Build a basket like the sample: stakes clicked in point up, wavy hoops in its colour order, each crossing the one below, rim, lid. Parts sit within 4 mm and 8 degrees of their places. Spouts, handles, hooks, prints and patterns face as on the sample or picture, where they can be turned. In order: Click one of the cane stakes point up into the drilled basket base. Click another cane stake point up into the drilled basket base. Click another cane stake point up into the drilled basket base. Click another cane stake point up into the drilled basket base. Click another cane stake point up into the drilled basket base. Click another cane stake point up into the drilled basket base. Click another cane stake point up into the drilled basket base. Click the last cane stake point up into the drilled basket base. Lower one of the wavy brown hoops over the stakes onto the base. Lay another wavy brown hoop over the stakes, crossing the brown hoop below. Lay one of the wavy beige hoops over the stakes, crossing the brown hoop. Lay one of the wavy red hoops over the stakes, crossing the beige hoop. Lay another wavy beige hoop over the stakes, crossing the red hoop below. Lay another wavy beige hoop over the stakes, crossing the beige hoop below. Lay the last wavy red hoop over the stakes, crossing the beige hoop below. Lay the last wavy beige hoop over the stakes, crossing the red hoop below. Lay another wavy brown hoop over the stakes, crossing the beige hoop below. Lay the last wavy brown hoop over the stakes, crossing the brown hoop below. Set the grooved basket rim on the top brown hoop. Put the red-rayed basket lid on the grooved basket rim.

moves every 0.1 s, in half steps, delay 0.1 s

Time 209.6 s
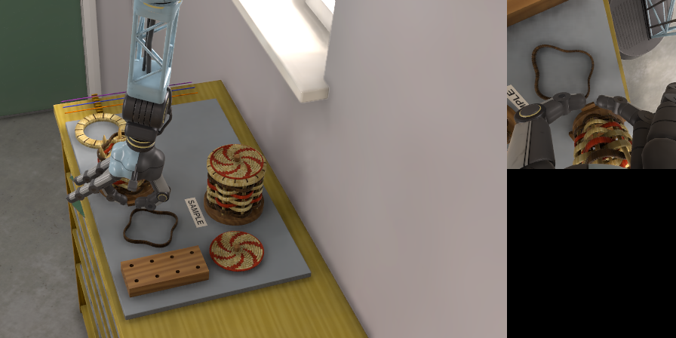C541 R450816578486599501401486507016t500479658i530625657m500518660r470622659e462636547

R499538503
R499544503
R501536502
R499528498
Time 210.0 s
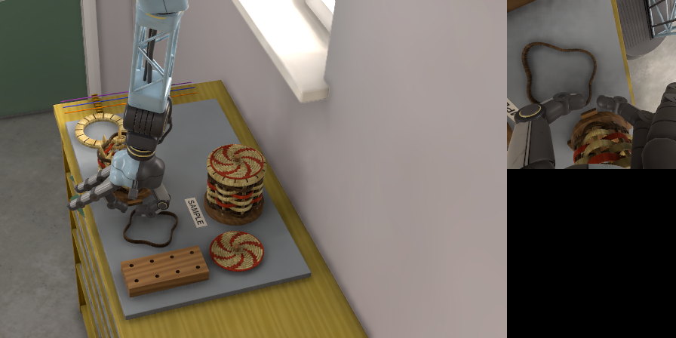C541 R450824578486599501401486507016t500479658i530625657m500518660r470622659e463643551

R499518498
R499510498
Rt500500501
hold
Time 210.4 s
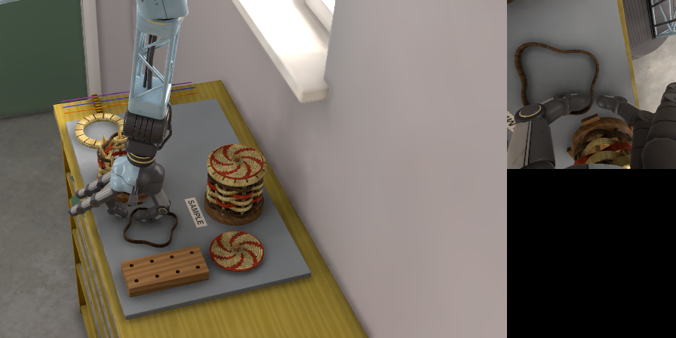C541 R450826578486599501401486507015t500480656i530625657m500518660r470622659e463645552

hold
Rt500502502m500496500r500503498
R498502501t500503502m500495500
Rt500503501m500495500
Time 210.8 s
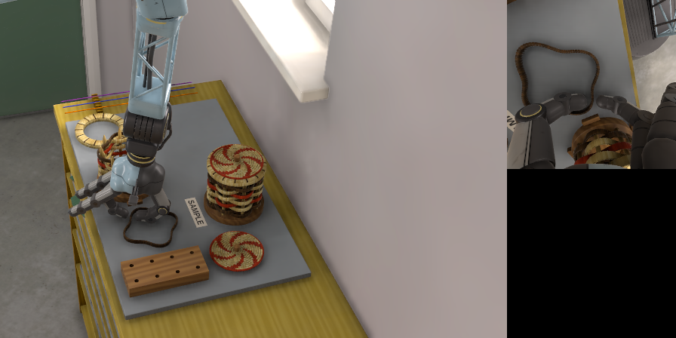C541 R451826578487599501401487507011t500481657i530625657m500516660r470623658e463645552

R496504500501500502500t500504501m500495500
R496504500m500495500
Rt500503501m500495500
Rt500504501m500495500
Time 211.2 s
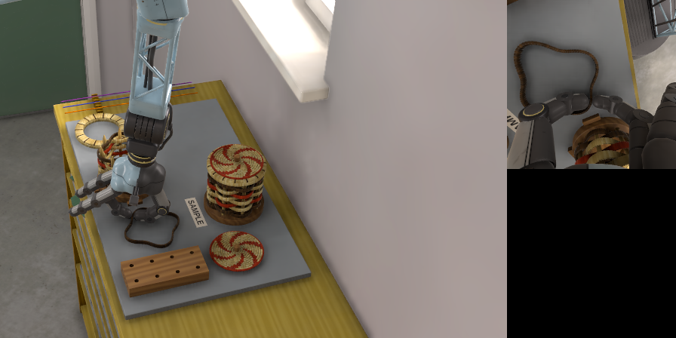C541 R451826578486599501401486507003t500484658i530625657m500510660r470624657e463645551

Rt500504500
Rt500499500m500499499
Rt500503498i500498501m500492495r500497503
Rt500508495i500495504m500484490r500493506
